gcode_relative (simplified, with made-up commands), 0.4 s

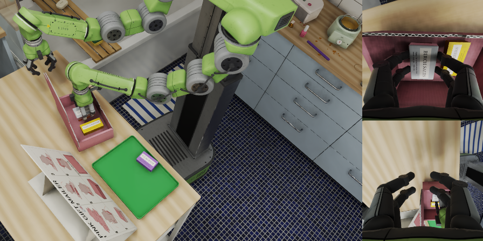R 568 -310 1018, -1 0 -100, -100 8 1, 31, tips 18 -23 146, 18 23 146, -18 24 147, -18 -24 146. L 489 -129 881, 0 0 -100, 8 100 0, 50, tips 18 34 147, 18 -32 147, -18 -33 147, -18 33 146. Base. Camera 778 657 2157, -41 -35 -84, -80 58 15

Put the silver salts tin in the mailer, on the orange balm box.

T1 G91 G1 X0.0 Y0.0 Z0.0 A0.0 B0.0 C0.0 S30.6
T2 G91 G1 X0.2 Y1.1 Z0.0 A0.0 B0.0 C0.0 S56.6
T2 M100 (thumb) 0.0 14.1 2.1
T2 M100 (index) 0.0 -18.8 3.3
T2 M100 (middle) 0.0 -19.4 3.2
T2 M100 (ring) 0.0 20.3 3.2
